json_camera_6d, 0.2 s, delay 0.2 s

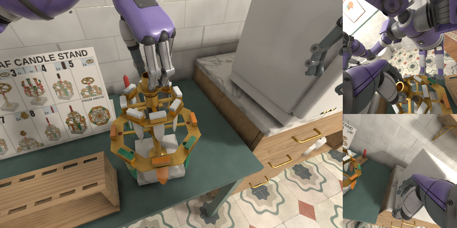R 269 -64 263, 0 70 71, -10 -71 70, 41, tips 15 19 124, 23 75 125, 7 75 126, -10 40 66. L -42 -68 289, 0 71 71, -65 -53 54, 27, tips 14 -24 124, 24 -66 125, 6 -67 125, -10 -43 56. Base. Camera 1216, 0 -70 -71
{"right": {"position": [0.269, -0.064, 0.263], "rotation": [-0.995, 0.072, -0.075, -0.104, -0.707, 0.699], "gripper": 0.041, "thumb": [0.015, 0.019, 0.124], "index": [0.023, 0.075, 0.125], "middle": [0.007, 0.075, 0.126], "ring": [-0.010, 0.040, 0.066]}, "left": {"position": [-0.042, -0.068, 0.289], "rotation": [-0.757, 0.463, -0.462, -0.654, -0.532, 0.538], "gripper": 0.027, "thumb": [0.014, -0.024, 0.124], "index": [0.024, -0.066, 0.125], "middle": [0.006, -0.067, 0.125], "ring": [-0.010, -0.043, 0.056]}, "base": [0.000, 0.000, 0.000]}

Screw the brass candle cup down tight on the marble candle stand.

{"right": {"position": [0.269, -0.064, 0.263], "rotation": [-0.995, 0.072, -0.075, -0.103, -0.707, 0.699], "gripper": 0.041, "thumb": [0.015, 0.018, 0.124], "index": [0.023, 0.075, 0.125], "middle": [0.007, 0.074, 0.126], "ring": [-0.010, 0.040, 0.066]}, "left": {"position": [-0.042, -0.067, 0.289], "rotation": [-0.406, 0.646, -0.647, -0.914, -0.287, 0.286], "gripper": 0.039, "thumb": [0.015, -0.019, 0.124], "index": [0.024, -0.073, 0.125], "middle": [0.006, -0.074, 0.125], "ring": [-0.010, -0.042, 0.061]}, "base": [0.000, 0.000, 0.000]}
